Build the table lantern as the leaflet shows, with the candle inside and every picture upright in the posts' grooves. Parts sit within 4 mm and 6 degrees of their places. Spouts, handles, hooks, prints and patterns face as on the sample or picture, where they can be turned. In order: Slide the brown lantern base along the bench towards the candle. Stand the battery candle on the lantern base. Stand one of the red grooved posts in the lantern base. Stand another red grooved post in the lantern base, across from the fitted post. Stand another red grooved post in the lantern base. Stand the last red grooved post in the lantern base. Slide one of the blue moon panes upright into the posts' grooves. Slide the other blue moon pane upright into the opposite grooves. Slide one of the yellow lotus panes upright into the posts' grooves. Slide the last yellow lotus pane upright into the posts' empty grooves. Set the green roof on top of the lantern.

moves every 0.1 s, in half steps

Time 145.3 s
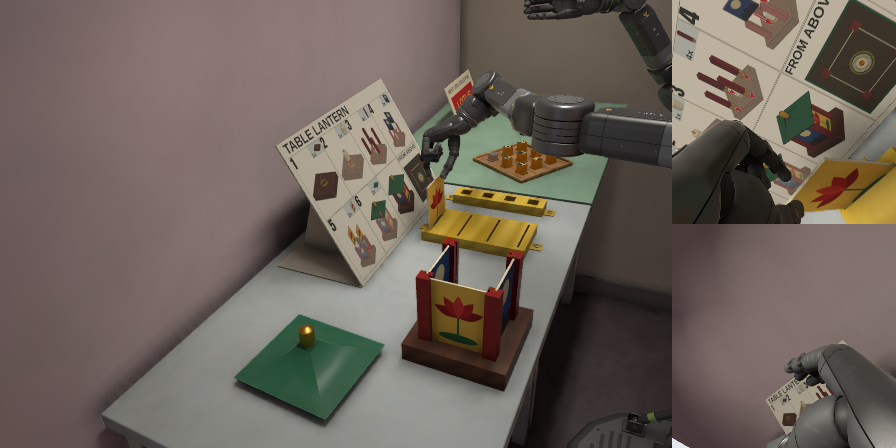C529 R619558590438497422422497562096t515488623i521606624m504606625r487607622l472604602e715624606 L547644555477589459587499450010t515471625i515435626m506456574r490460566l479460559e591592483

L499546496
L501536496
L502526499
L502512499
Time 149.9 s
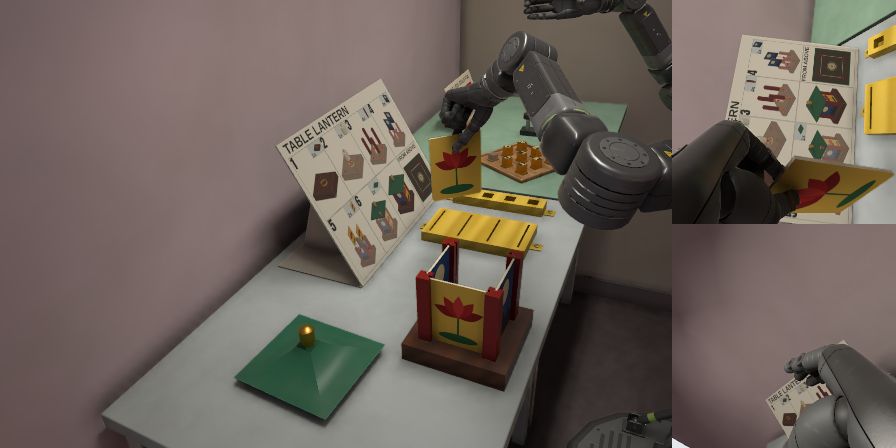C529 R619558590438497422422497562096t515488623i521606624m504606625r487607622l472604602e715624606 L549604503456590496520505402000t515460624i516447625m506455563r490457556l478458551e578582409

L507462388502538499500
L510464387502538499500
L511470389504540499500
L510474393504540499500
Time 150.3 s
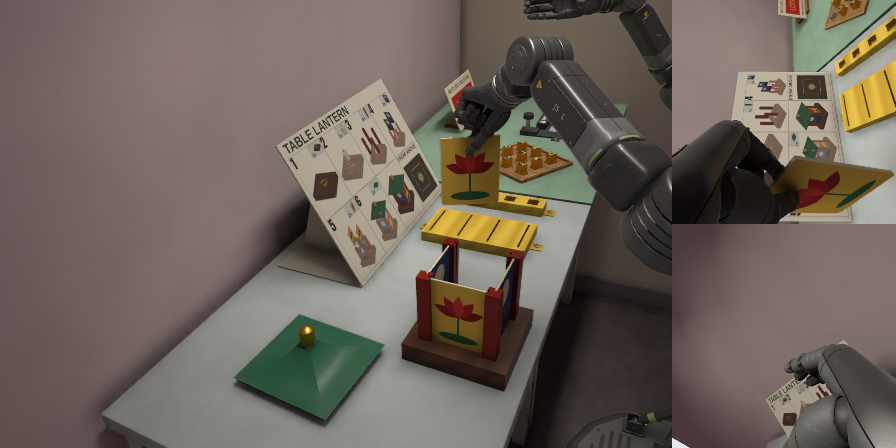C529 R619558589438497422422497562096t515488623i521606624m504606625r487607622l472604602e715624606 L551597480456589511492508401000t515460624i516447625m506455563r490457556l478458551e589585386

L508488403504540501500
L507504413504540501500
L504522431502536499500
L501536451502532499500
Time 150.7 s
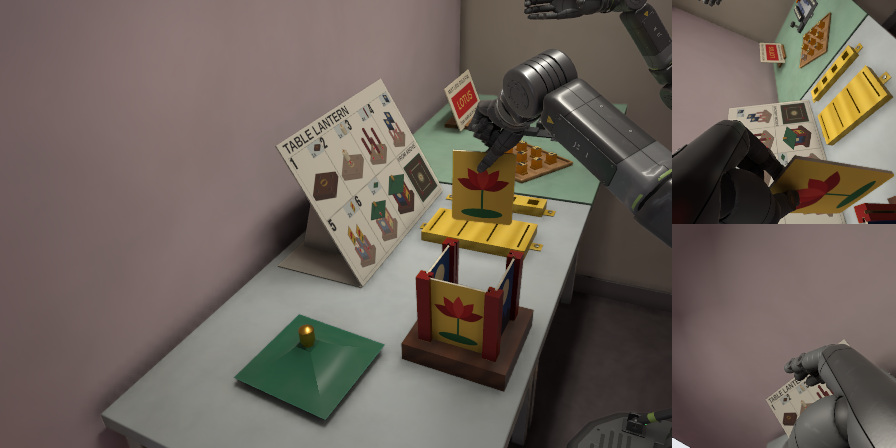C529 R619558589438497422422497562096t515488623i521606624m504606625r487607622l472604602e715624606 L553599464460589524466510407000t515460624i516447625m506455563r490457556l478458551e600588374

L501540473502524501500
L501534488502516501500
L501520496502510501500
L500508500500504500500
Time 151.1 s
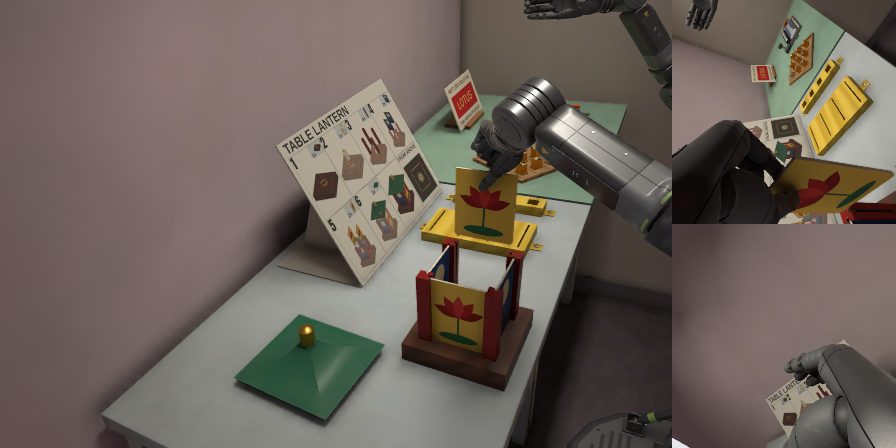C529 R619558589438497422422497562096t515488623i521606624m504606625r487607622l472604602e715624606 L553605462463588530455512411000t515460624i516447625m506455563r490457556l478458551e603590371

hold
hold
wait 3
L501500502
hold
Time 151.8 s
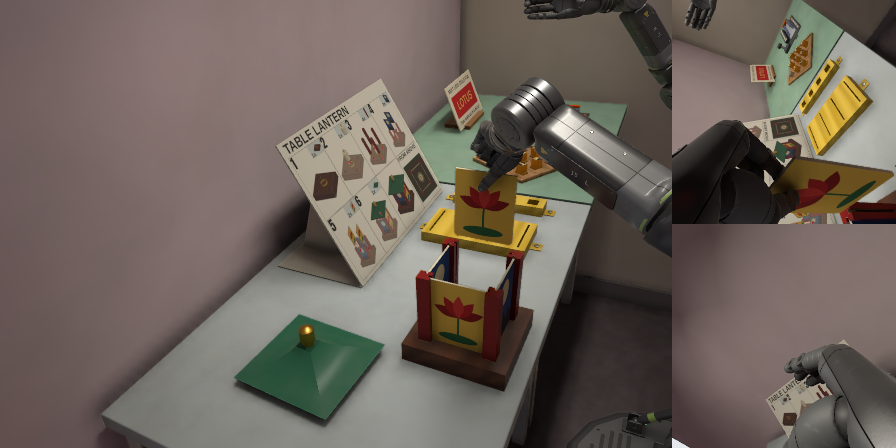C529 R619558589438497422422497562096t515488623i521606624m504606625r487607622l472604602e715624606 L553606462463588530456511411000t515460624i516447625m506455563r490457556l478458551e603590371

hold
hold
L500506500
L500512500501498498500
L502516501
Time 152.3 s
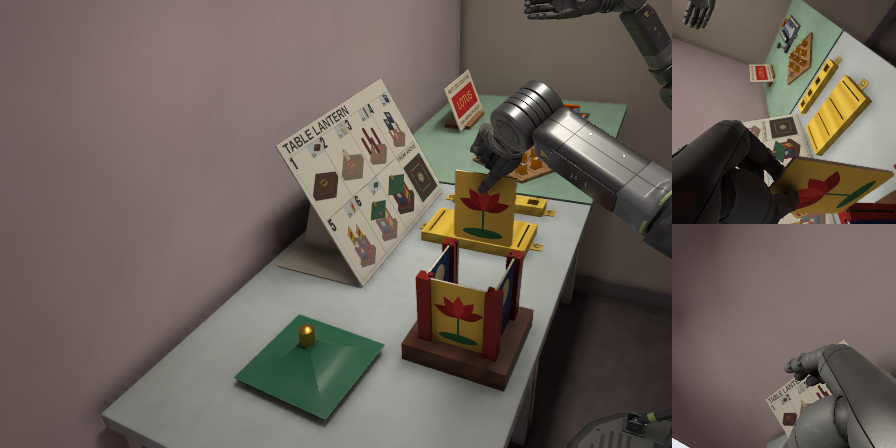C529 R619558589438497422422497562096t515488623i521606624m504606625r487607622l472604602e715624606 L553607462463588529456511411000t515460624i516447625m506455563r490457556l478458551e603590371

L502514501
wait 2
L500498500
hold
L500500500
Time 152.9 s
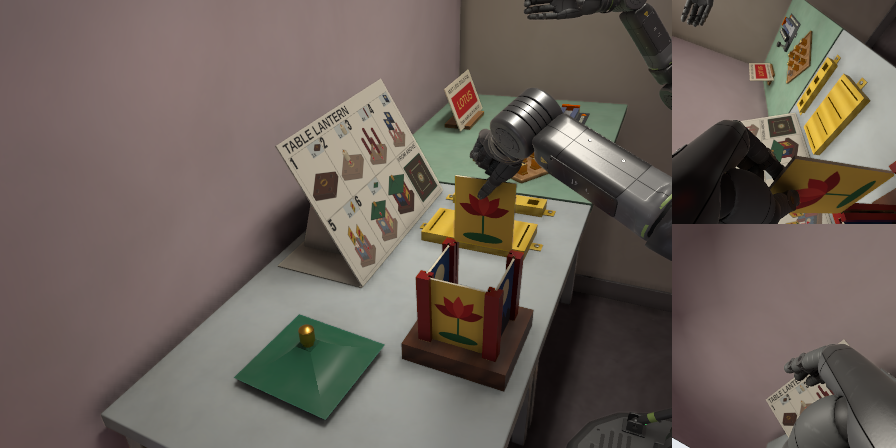C529 R619558589438497422422497562096t515488623i521606624m504606625r487607622l472604602e715624606 L553609462463588529456512411000t515460624i516447625m506455563r490457556l478458551e603591371

L502502501
L502506501500502500500
L500508500
L500510500
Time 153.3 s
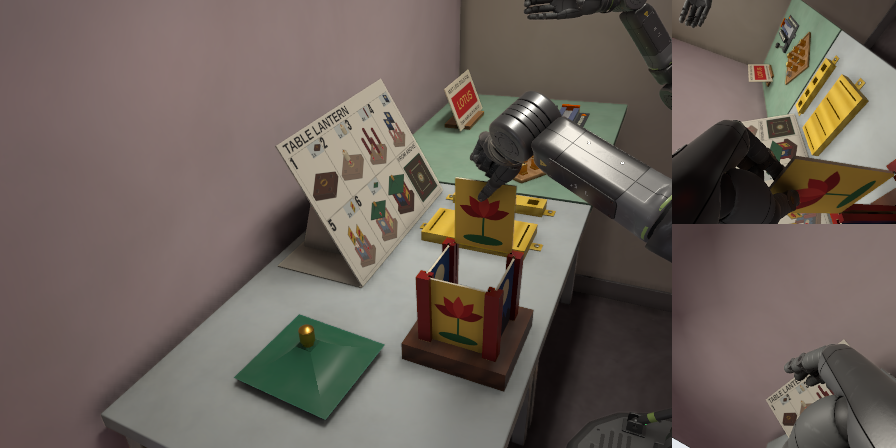C529 R619558589438497422422497562096t515488623i521606624m504606625r487607622l472604602e715624606 L553611462464588530456512411000t515460624i516447625m506455563r490457556l478458551e603591371

L500512500
L502512499
hold
hold
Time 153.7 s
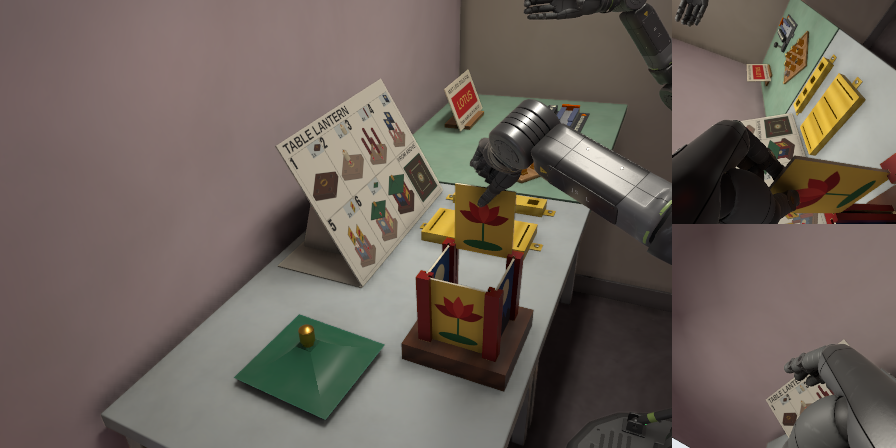C529 R619558589438497422422497562096t515488623i521606624m504606625r487607622l472604602e715624606 L553613462464588530456512411000t515460624i516447625m506455563r490457556l478458551e604591370

hold
L499510502t503489497
L500522500
L500534500
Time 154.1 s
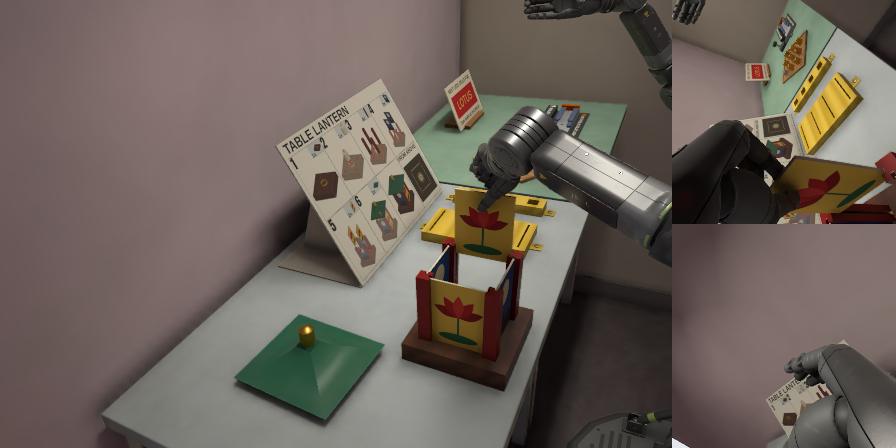C529 R619558589438497422422497562096t515488623i521606624m504606625r487607622l472604602e715624606 L553616462464588530456512411000t515460624i516447626m506455563r490457556l478458551e604591370

L501542498
L500552500
L500556500
L501562498
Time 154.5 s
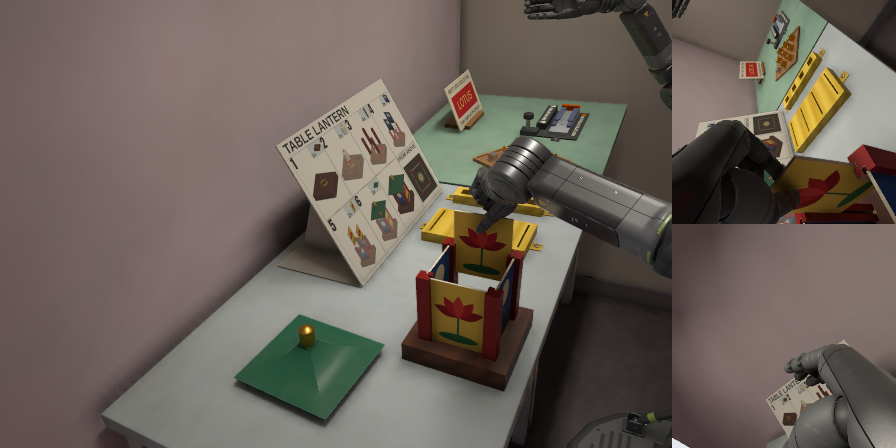C529 R619558589438497422422497562096t515488623i521606624m504606625r487607622l472604602e715624606 L553628462464588530456512411000t515460624i516446626m506455563r490457556l478458551e606593369

L501562498500502500500
L501560498
L500558500
L500546500
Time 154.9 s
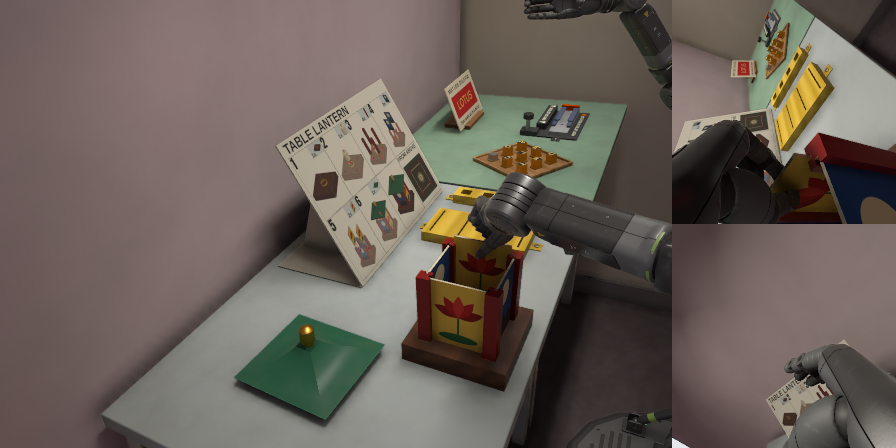C529 R619558589438497422422497562096t515488623i521606624m504606625r487607622l472604602e715624606 L553640462464588530455512412000t515460624i516446626m506455563r490457556l478458551e606594369

L500534500
L500518500
hold
hold
Lt502492497i502509497
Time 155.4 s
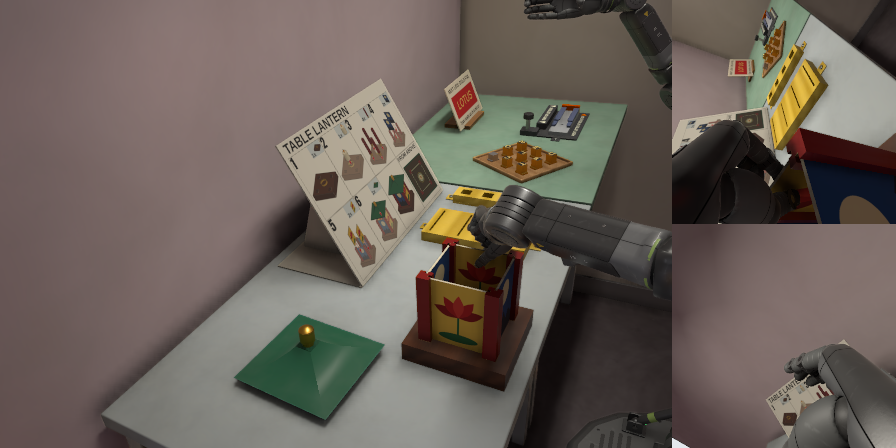C529 R619558589438497422422497562096t515488623i521606624m504606625r487607622l472604602e715624606 L553644462464588530455512412000t515460624i516446626m506455563r490457556l478458551e606595369

Lt501497499i501503499
Lt500501500i500499500
Lt500501500i499499500
Lt500502500i499498500
Lt500503500i499498500
Lt500506500i499494499m500500502r500501501l500501501
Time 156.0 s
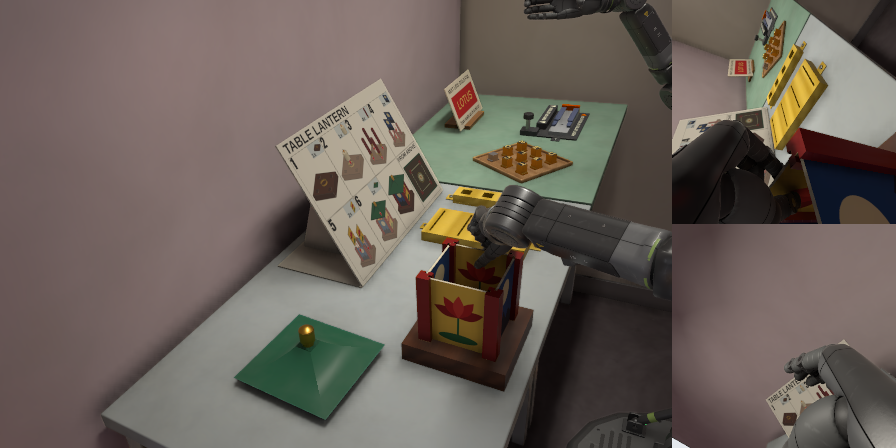C529 R619558589438497422422497562096t515488623i521606624m504606625r487607622l472604602e715624606 L553644462464588530455512412000t515463624i516443626m506455563r490457556l478458551e606595369

Lt500511500i499490499r500501502
Lt500514500i499485500m500501507r500502506l501502505
Lt500516500i500484500m500501504r500501504l500501503
Lm500501507r500502507l501501506
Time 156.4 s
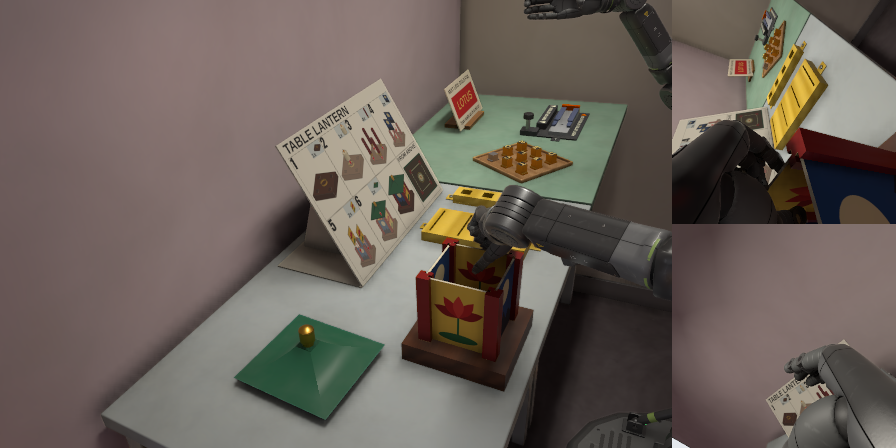C529 R619558589438497422422497562096t515488623i521606624m504606625r487607622l472604602e715624606 L553644462464588530455512412022t515479625i515427625m506456568r490459561l478460555e606595369

Lt500507500i500494500m500500505r500501505
Lm500500505l501501504
Lr500500502
hold
L500492500
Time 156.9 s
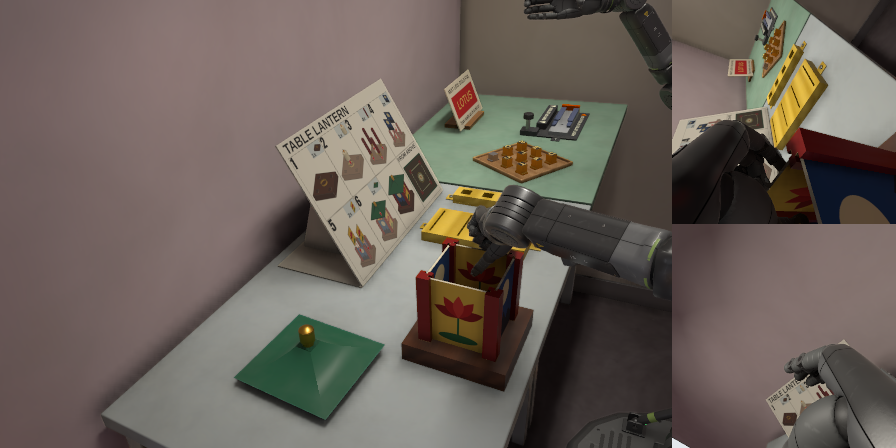C529 R619558589438497422422497562096t515488623i521606624m504606625r487607622l472604602e715624606 L553644462464588530455512412029t515483625i515423625m506456574r490460566l479461559e606595369

L500484500
L500470500
L500458500
L498442501499490502500
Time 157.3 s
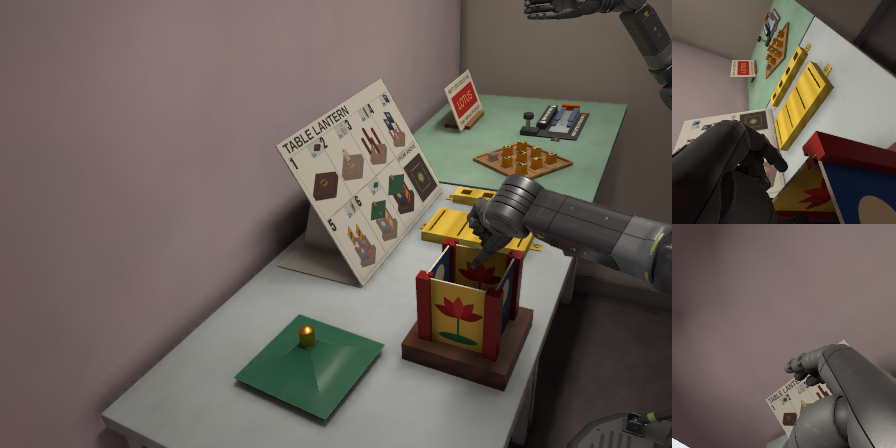C529 R619558589438497422422497562096t515488623i521606624m504606625r487607622l472604602e715624606 L553638462464588530455512412029t515484625i515423625m506456574r490460566l479461559e606594369

L489432503498480501500
L473436509498472499500
L453450514496466499500
Re499500502 L434470515496462501500e468494527
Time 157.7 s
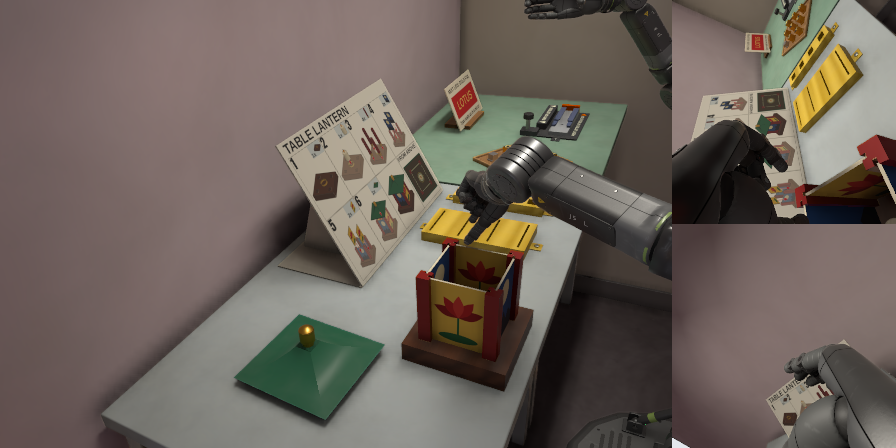C529 R620558589438497422422497562096t515488623i521606624m504606625r487607622l472604602e715624606 L547626463459589521472510404029t515484625i515423625m506456574r490460566l479461559e604593370

L421484518496462501500
L412496518496462501500
L409506515496462501500
L409510508497462503500
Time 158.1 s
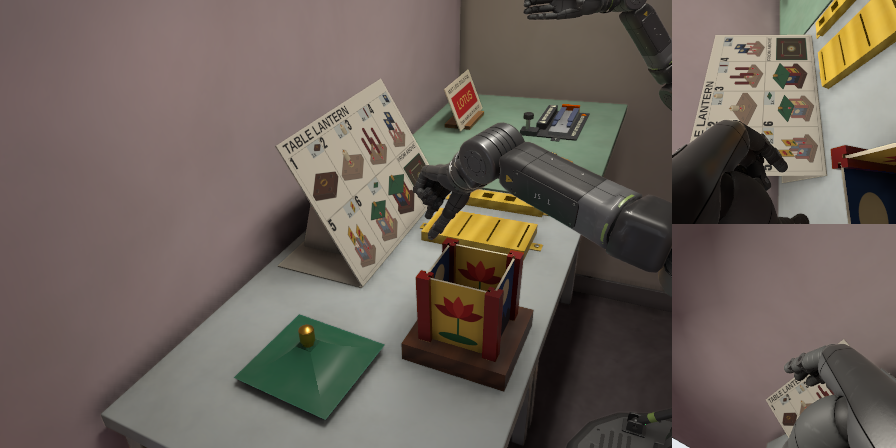C529 R619558589438497422422497562096t515488623i521606624m504606625r487607622l472604602e715624606 L529625466455589506499507400029t515484625i515423625m506456574r490460566l479461559e595593379

L408512502497462503500
L411514493495462503500
L413514485495462503500
L413516477495462503500
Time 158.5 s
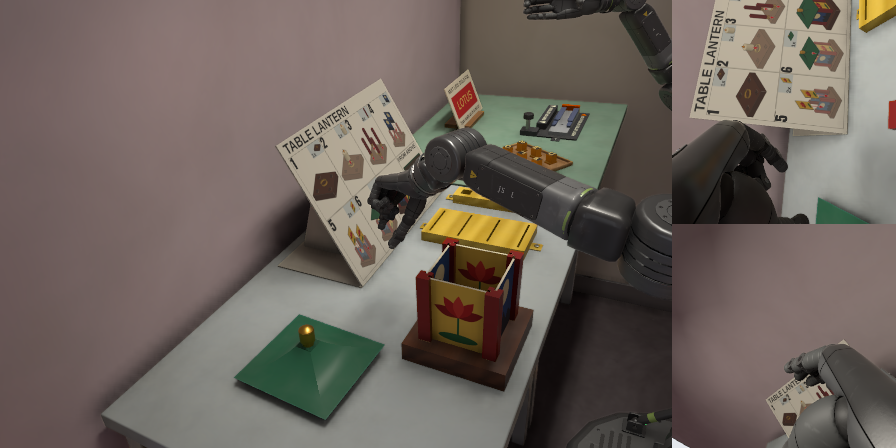C529 R619558589438497422422497562096t515488623i521606624m504606625r487607622l472604602e715624606 L510628464454589491526504404029t515484625i515423625m506456574r490460566l479461559e588594388

L413518468495462503500e477496539
L418520459495462503500
L419520453495462503500
L421526446495464503500
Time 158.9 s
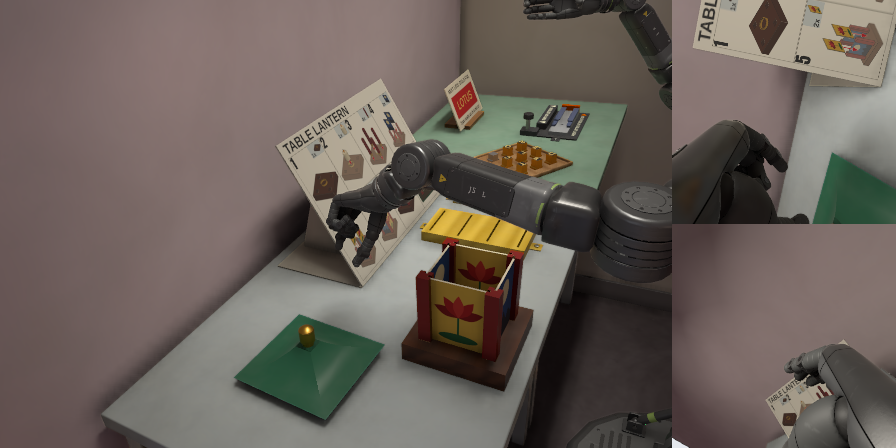C529 R619558590438498422422497562096t515488623i521606624m504606625r487607622l472604602e715624606 L492631456458588476552501414029t515484625i515423625m506456574r490460566l479461559e583593397

L424530442495462505500
L434538445495462505500
L443546451495462503500
L458554464495466503500
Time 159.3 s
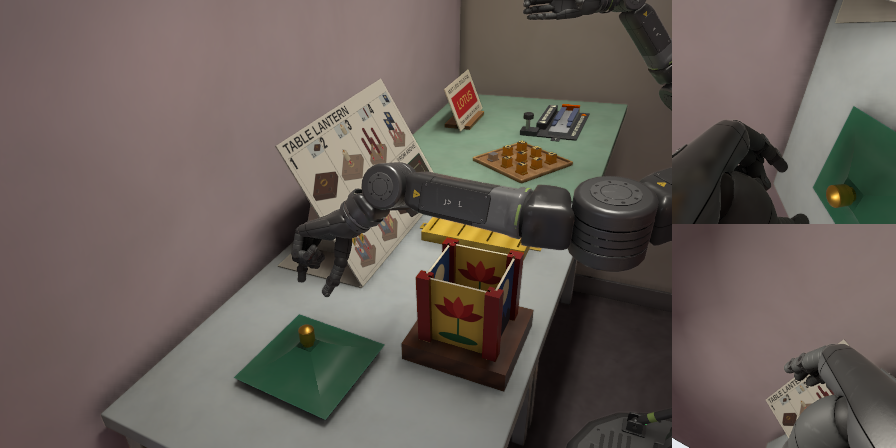C529 R619558589438497422422497562096t515488623i521606624m504606625r487607622l472604602e715624606 L477638444465586463573500432029t515484625i515423625m506456574r490460566l479461559e579595406

L471558476495472503500
L485550486497478503500
L496536493498484501500
L501520498
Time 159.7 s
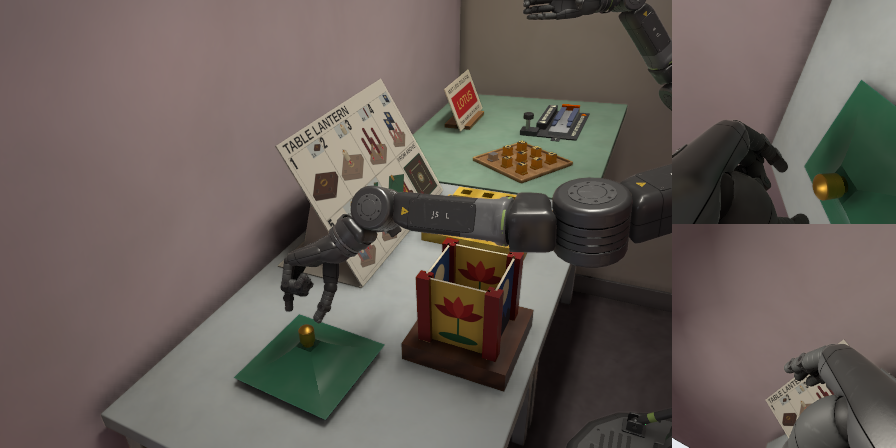C529 R619558590438497422422497562096t515488623i521606624m504606625r487607622l472604602e715624606 L473649440471584455583500445029t515484625i515423625m506456574r490460566l479461559e577599414

hold
hold
hold
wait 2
L505498497
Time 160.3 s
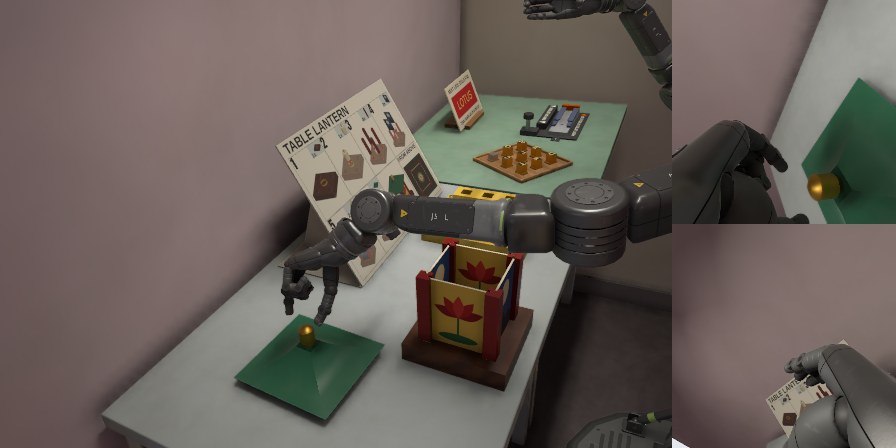C529 R619558589438497422422497562096t515488623i521606624m504606625r487607622l472604602e715624606 L473650440471584455584500445029t515484625i515423625m506456574r490460566l479461559e577600415

hold
hold
hold
L502512501
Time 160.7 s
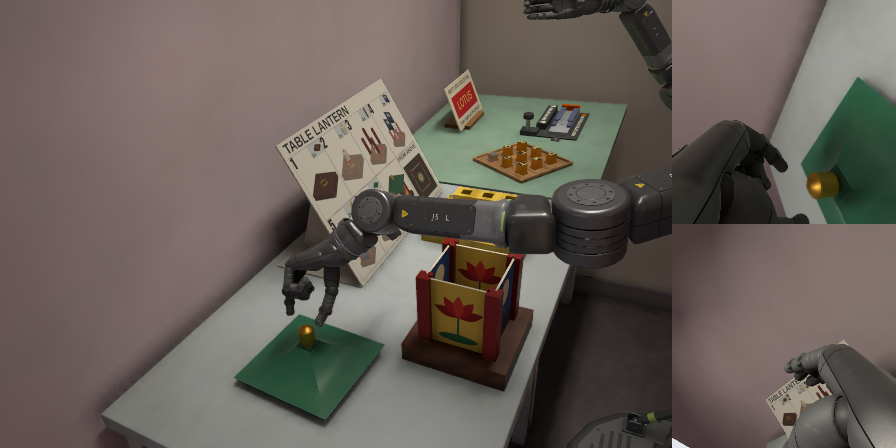C529 R619558589438497422422497562096t515488623i521606624m504606625r487607622l472604602e715624606 L474650440471584455584500445029t515484625i515423625m506456574r490460566l479461559e577600414

L502526501
L502538499e500510506
L501540498
L502534499
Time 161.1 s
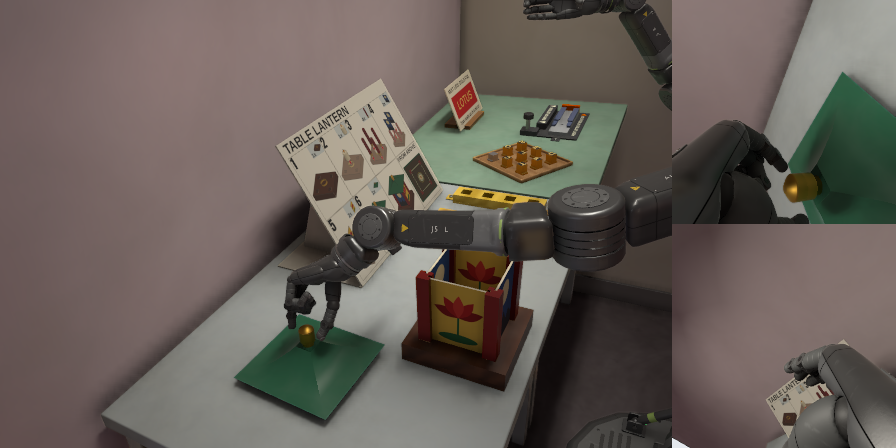C529 R619558589438497422422497562096t515488623i521606624m504606625r487607622l472604602e715624606 L473658440471584455584499445029t515484625i515423625m506456574r490460566l479461559e577602415

L502524501
L502510499
L502502501
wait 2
Lt500496500i500503500
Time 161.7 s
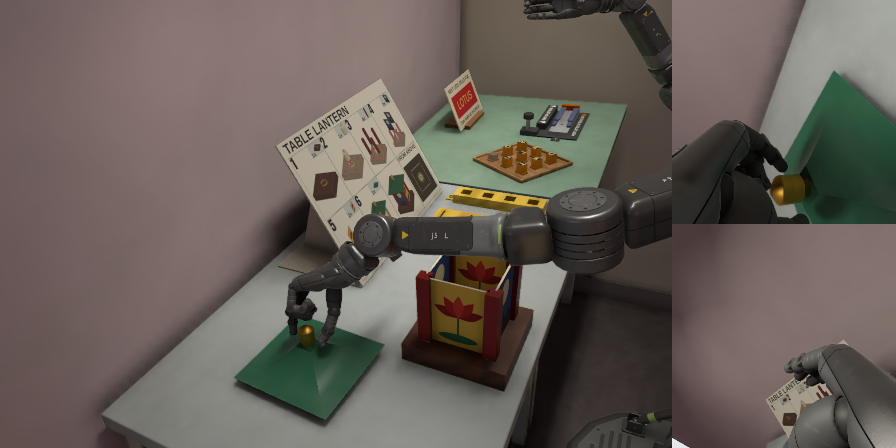C529 R619558589438497422422497562096t515488623i521606624m504606625r487607622l472604602e715624606 L473661440471584455584499445029t515483625i515423625m506456574r490460566l479461559e577604416

Lt500494500i500505500
Li500505500
Lt500495500i500505500
Lt500495500i500505500
